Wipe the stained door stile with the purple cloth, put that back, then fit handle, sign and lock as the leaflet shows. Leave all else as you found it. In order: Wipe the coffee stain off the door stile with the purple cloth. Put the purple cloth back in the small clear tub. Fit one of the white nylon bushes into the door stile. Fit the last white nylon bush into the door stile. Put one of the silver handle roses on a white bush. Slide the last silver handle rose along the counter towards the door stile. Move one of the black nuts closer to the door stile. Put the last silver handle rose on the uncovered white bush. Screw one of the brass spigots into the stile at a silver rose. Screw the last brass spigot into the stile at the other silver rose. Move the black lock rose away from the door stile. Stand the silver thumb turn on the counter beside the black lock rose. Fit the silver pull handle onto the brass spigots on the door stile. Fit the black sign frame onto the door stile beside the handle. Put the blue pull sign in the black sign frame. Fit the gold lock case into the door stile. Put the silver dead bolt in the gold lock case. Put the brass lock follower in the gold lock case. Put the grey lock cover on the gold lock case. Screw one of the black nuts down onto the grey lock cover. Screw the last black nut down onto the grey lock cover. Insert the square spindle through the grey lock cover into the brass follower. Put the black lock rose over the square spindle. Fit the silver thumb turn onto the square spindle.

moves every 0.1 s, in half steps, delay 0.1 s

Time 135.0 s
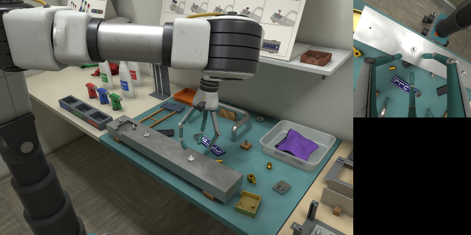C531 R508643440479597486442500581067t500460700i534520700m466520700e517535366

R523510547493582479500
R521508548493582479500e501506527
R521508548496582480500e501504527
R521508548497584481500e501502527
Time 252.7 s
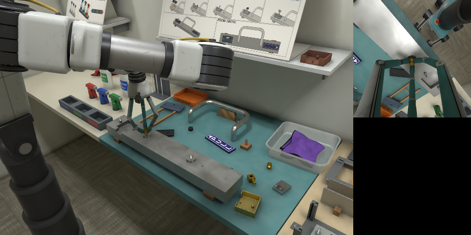C531 R460641468500600500421500561010t500488699i510505699m491506699e512556394

R501498497500642500500m516486492
R498498496500644500500
R498498496500644500500e490534482
R498498496500644500500
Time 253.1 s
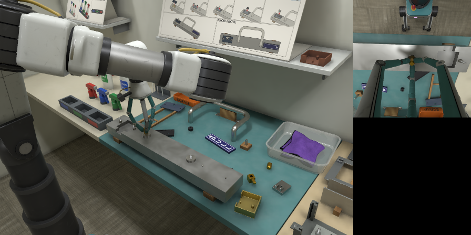C531 R461641468500600500479500598010t500488699i510505699m491505699e511560392

R498498496500642500500
R496498497500642500500
R496498497500642500500e483538486
R496498497499644498500t500514495i481488491m515486492
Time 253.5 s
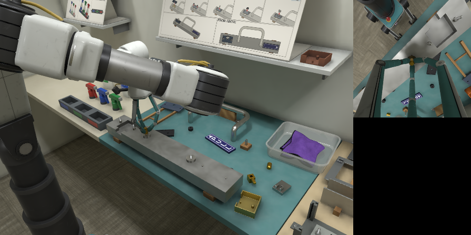C531 R461642468500600500564500577010t500487699i510504699m491505699e508568389

R496498497500644500500
R496498497500642500500
R495498498500642500500e479538486
R495498498500618500500
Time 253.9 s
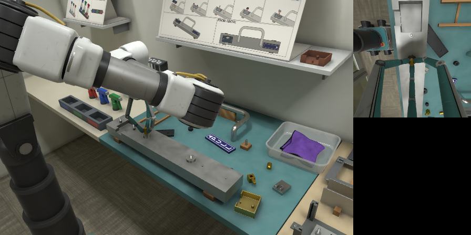C531 R461642468500600500599500516010t500487699i510504699m491505699e505573388

R496498500500576500500
hold
hold
hold
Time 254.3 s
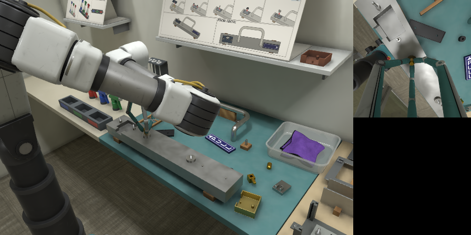C531 R461642468500600500596500473010t500487699i510504699m491505699e503577387

hold
Rt500512496i485491493m512489494
Rt500504499i495497498m504496498
R496498500t500499500i501500500m499500500
Rt500498500i501500500m499500500
Rt500498500i501500500m499500500
Rt500498500i502501500m498500500
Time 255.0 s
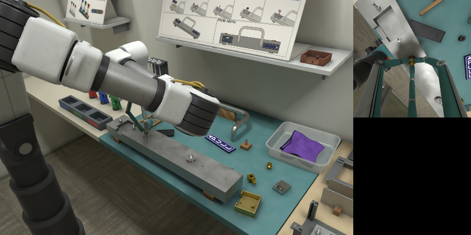C531 R461642468500600500596500474015t500485699i512506699m489507699e503577387

Rt500497500i503501500m497501500
Rt500499500
Rt500499500i503502500m497502500
hold
R497498499499492498500t500499500i501502500
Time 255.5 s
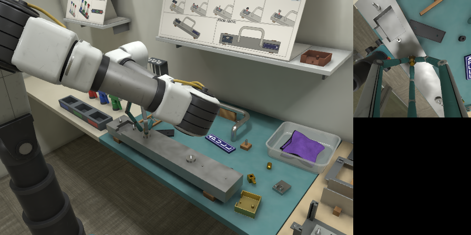C531 R461642468500600500596500474021t500483699i516508699m485508699e503577387

R497498499499456498500m499501500
R498498501500414500500t500499500
R498498501500382500500
R498498501500366500500e524456507
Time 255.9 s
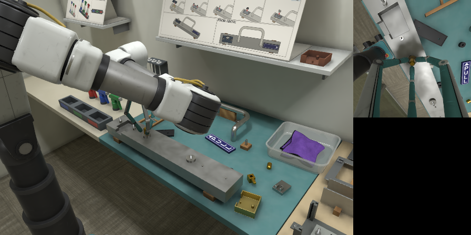C531 R461642468500600500600500493024t500482699i516509699m484509699e503576388

R496498500500362500500
R496498500500360500500
R497498499500360500500
R497498499500360500500e520456507
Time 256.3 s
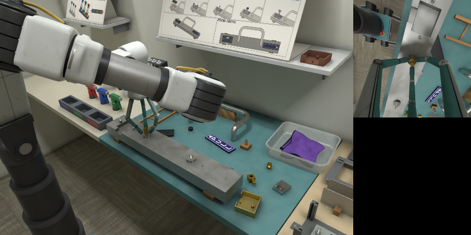C531 R461642468500600500570500571024t500482699i516509699m484509699e508568390

R497498499498360501500
R498498501498360501500
R498498501500360500500
R497498499500360500500
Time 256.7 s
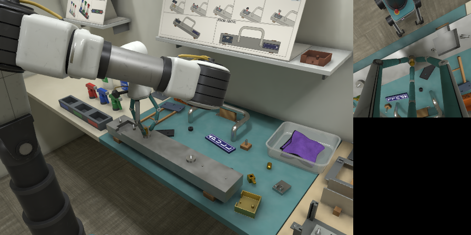C531 R461642468500600500498500600024t500482699i516509699m484509699e510561392

R497496499500360500500e513460507
R497498499500360500500
R498496501500362500500
R497498499500362500500
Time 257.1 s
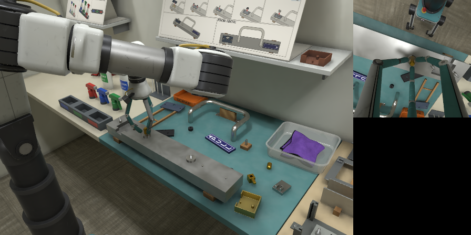C531 R461642468500600500427500569024t500482699i516509699m484509699e512555394

R497498499500360500500e510460510
R497498499500360500500
R497498499500360500500
R497498499500360500500
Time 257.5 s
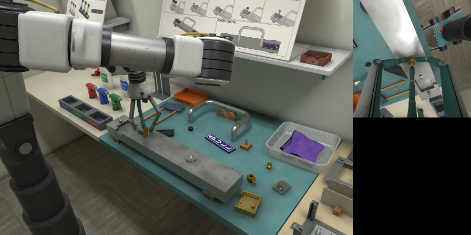C531 R461642468500600500400500497024t500482699i516509699m484509699e513549396

R497498499500360500500
R498498501500360500500
R498498501500360500500e505460513
R498498501500360500500
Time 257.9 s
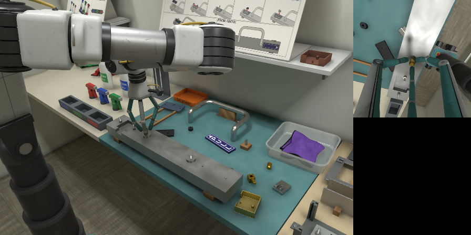C531 R461642468500600500432500427024t500482699i516509699m484509699e514544398

R497496499500360500500
R496498497500360500500
R497498499500360500500
R497498499500368500500
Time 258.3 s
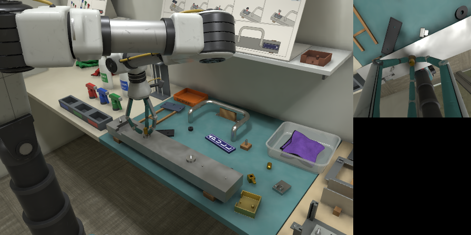C531 R461642468500600500495500400024t500482699i516509699m484509699e514539400

R498498501500404500500
R497498499
hold
hold
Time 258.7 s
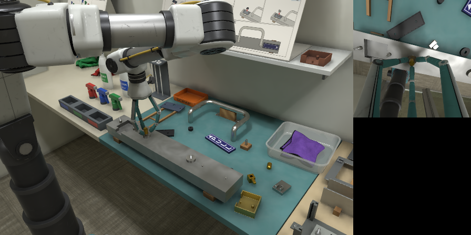C531 R461642468500600500552500415024t500482699i516509699m484509699e514535402

hold
hold
Rt500503500i496498500m504498500
hold
Rt500503500i496498500
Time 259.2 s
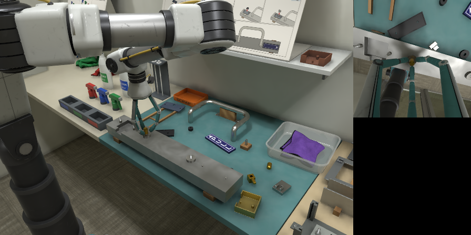C531 R461642468500600500554500416020t500483699i514508699m486508699e514535402

Rt500503500i497498500m503498500
Rt500503500
Rt500499500m501499500
Rt500505498i491495497m508495497
Rt500512496i484490493m515491493
Rt500515494i480488490m519489491
Rt500514495i481489491
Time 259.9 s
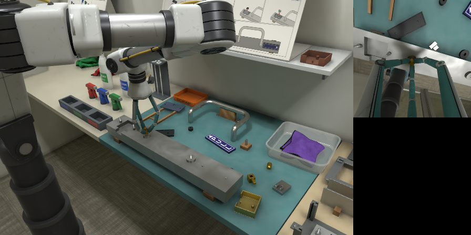C531 R461642468500600500554500416009t500488698i509506699m491505698e514535402

R496498502502522499500e502500495
R496498500502564499500
R496496500500604500500
R498496501500628500500
R498496501500638500500
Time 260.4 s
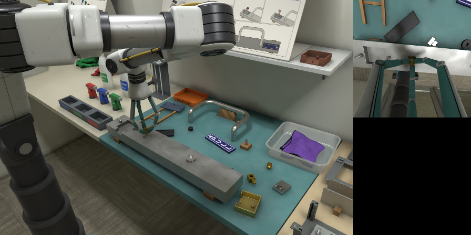C531 R461642468500600500529500404009t500488698i509506699m491506698e514537401

R498496501500640500500
R498496501500640500500e498532483
R498498501499640498500
R498496501499640498500
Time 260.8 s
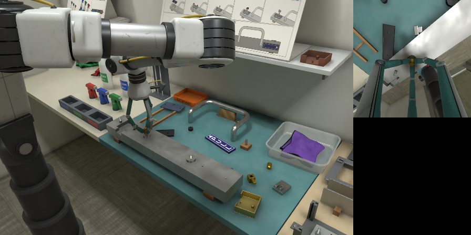C531 R461642468499600500444500417009t500488698i509506699m491506698e514544398

R498496501499640498500
R498496501502640499500i482488491m517488492
R500496500502640499500e497528481
R499496498500640500500
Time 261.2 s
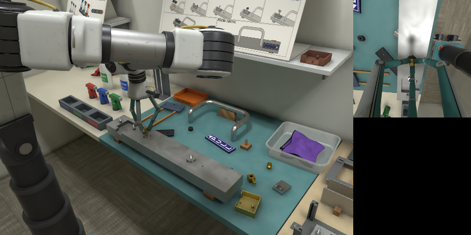C531 R460642468500600500404500472009t500488698i509506699m491506698e513549396

R500496500499640498500
R499496498499640498500
R499496498499640498500
R499496498500640500500
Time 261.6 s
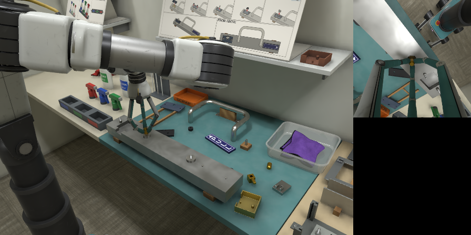C531 R460642468500600500412500548009t500488698i509506699m491506698e512554394

R499496498500640500500
R499496498500640500500m516487492e490532485
R498496496499640498500
R496496497499640498500
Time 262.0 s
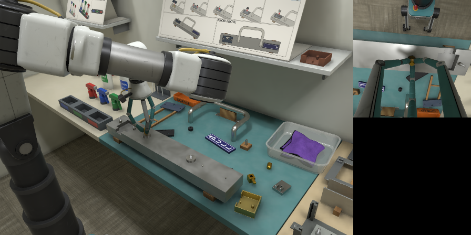C531 R461642468500600500473500596009t500488698i509506699m491506698e510561392

R496496497500640500500
R496496497500640500500e487534484
R496496497500640500500
R496496497500640500500
